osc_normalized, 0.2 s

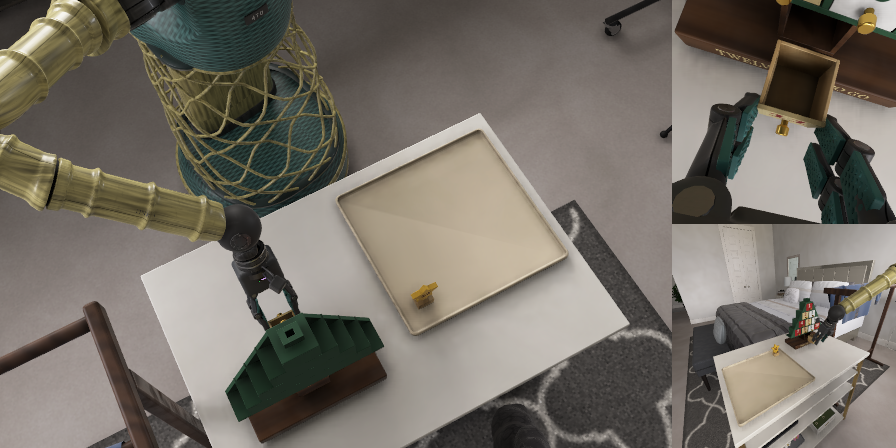R 722 -352 71, 43 -8 -90, -19 -98 0, 53. Base. Camera 1206 -472 1491, -36 21 -91, 62 78 -6

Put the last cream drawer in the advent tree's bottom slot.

[0.064, -0.029, -0.003, 0.000, 0.000, 0.000, 0.13, 0.000, 0.000, 0.000]
